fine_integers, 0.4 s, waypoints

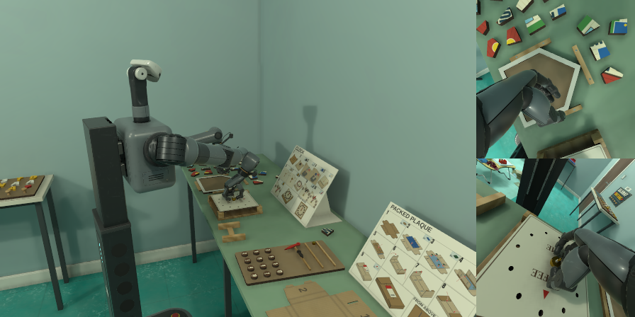R 498 102 42, 0 -5 -100, -94 33 -1, 14, tips 17 25 108, 26 68 109, 6 44 75, -13 40 67. L 600 355 108, 9 -71 -70, -8 -71 70, 29, tips 17 -24 124, 26 -69 125, 6 -70 125, -15 -70 121. Base. Camera -291 -1381 830, 46 83 -32, 87 -49 -2
49753,10172,4242,18007,-25386,551,1431,1716,2485,10764,2585,6763,10913,560,4369,7471,-1312,4036,6656,59957,35548,10791,23502,-509,1395,2898,1681,-2418,12397,2555,-6928,12468,560,-7004,12453,-1463,-6991,12113,0,0,0

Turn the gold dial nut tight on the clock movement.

49806,10236,4237,16267,-26605,499,930,1712,2828,10722,2548,6277,10769,560,4370,7377,-1317,4035,6639,59945,35559,10791,23499,-509,1396,2878,1691,-2429,12398,2590,-6999,12472,560,-6986,12446,-1491,-6993,12110,2,-2,1
